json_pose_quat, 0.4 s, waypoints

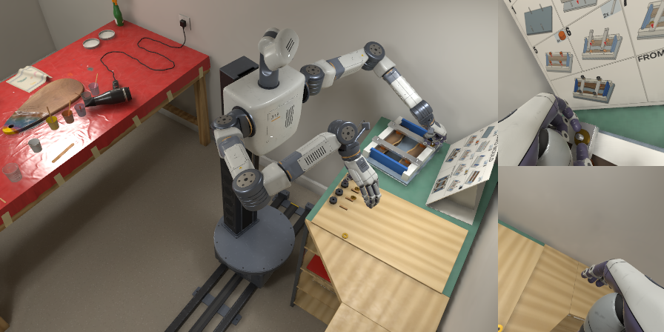R 551 -74 1222, 0 0 -100, 100 0 0, 96, tips 15 -12 123, 21 106 124, 4 106 125, -13 107 122, -28 104 102. L 499 630 912, 0 0 -100, -66 -75 0, 9, tips 16 -30 106, 18 -63 108, 6 -45 63, -10 -43 56, -22 -42 51. Base. Camera 934 -936 2296, -49 46 -74, 68 73 1
{"right": {"position": [0.551, -0.074, 1.222], "rotation": [0.000, 0.707, 0.707, 0.000], "gripper": 0.096, "thumb": [0.015, -0.012, 0.123], "index": [0.021, 0.106, 0.124], "middle": [0.004, 0.106, 0.125], "ring": [-0.013, 0.107, 0.122], "little": [-0.028, 0.104, 0.102]}, "left": {"position": [0.499, 0.630, 0.912], "rotation": [0.002, -0.935, 0.354, 0.000], "gripper": 0.009, "thumb": [0.016, -0.030, 0.106], "index": [0.018, -0.063, 0.108], "middle": [0.006, -0.045, 0.063], "ring": [-0.010, -0.043, 0.056], "little": [-0.022, -0.042, 0.051]}, "base": [0.000, 0.000, 0.000]}

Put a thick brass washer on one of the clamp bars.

{"right": {"position": [0.551, -0.073, 1.222]}, "left": {"position": [0.499, 0.631, 0.911], "rotation": [-0.001, -0.936, 0.353, 0.002], "gripper": 0.006, "thumb": [0.016, -0.031, 0.105], "index": [0.018, -0.061, 0.107], "middle": [0.006, -0.044, 0.063], "little": [-0.021, -0.042, 0.051]}}
